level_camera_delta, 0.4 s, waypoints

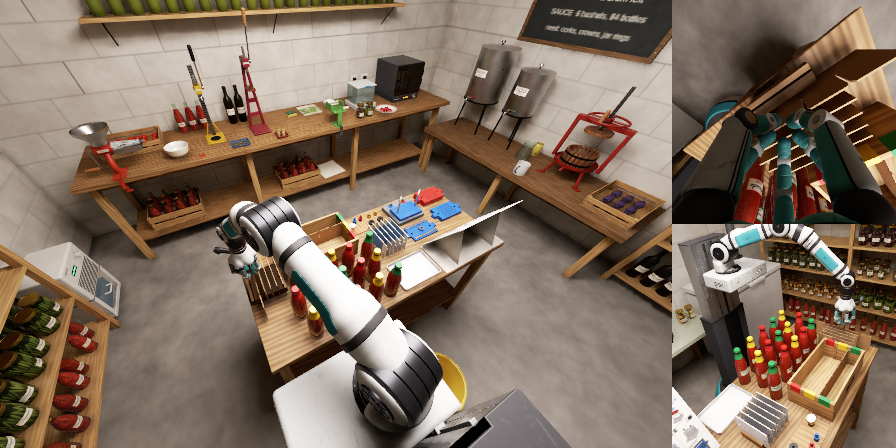R -359 864 569, 0 100 0, 89 0 46, 21, tips 0 -19 147, 17 -6 147, 11 15 147, -11 15 147, -17 -6 147. Base. Camera 1010, 0 72 70, 100 0 0

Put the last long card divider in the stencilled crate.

R502538502500501501501t500501500i499501500m500500500r500499500l501500500
